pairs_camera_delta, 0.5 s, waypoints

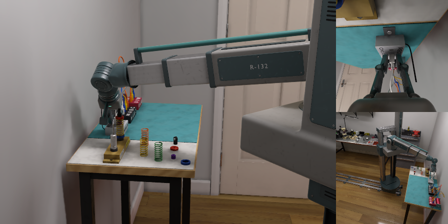R -184 23 1579, 5 58 82, -99 -5 9, 20. Base. Camera 550, 1 -95 -30

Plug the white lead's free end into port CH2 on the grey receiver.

position x=+0 y=-11 z=-4 rotation rx=+0.2 ry=+0.0 rz=+0.0 grip=-1 | base forward=+0 left=+0 turn_left=+0.0
